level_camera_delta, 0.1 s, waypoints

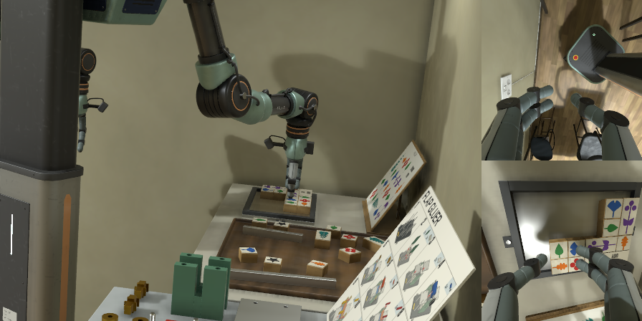R 178 488 1949, 2 99 16, 11 -16 98, 43, tips 0 -31 146, 12 29 147, -12 29 147. L -411 441 2005, 0 100 0, 1 0 -100, 25, tips 0 22 145, 12 -21 146, -12 -21 146. Base. Camera 560, 2 21 98, 100 -9 0

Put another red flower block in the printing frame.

R520490470500500500504t500498500i500502500m500502500 L500500500500500500501t500501499i500500500m500500500 B500500500
